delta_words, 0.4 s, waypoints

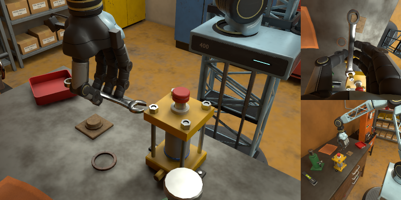R -104 330 492, 4 100 6, 51 -7 86, 12, tips 0 -19 175, 30 16 178, 0 16 178, -30 16 178. Base. Camera 1398, 0 58 81, 100 0 0

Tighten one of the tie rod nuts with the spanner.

R right 10 up 1 near 2 close 11t500522489i500488495m500486494r500487495 B500500500
